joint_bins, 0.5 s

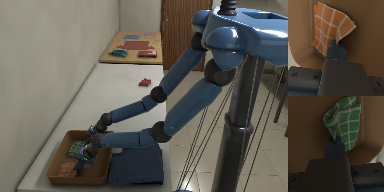R joints -19 32 43 -16 -42 -63, 704 -48 39, 58 0 -82, 82 0 58, 3. L joints -8 28 51 -7 -44 -78, 707 144 38, 57 0 -82, -82 -1 -57, 3. Torso joints 762. Base. Camera 322 1078 950, 4 -89 -45, -100 -5 2

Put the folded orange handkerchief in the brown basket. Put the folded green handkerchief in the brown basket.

127 124 128 126 131 131 2 127 124 128 127 132 129 6 128 128 128 128
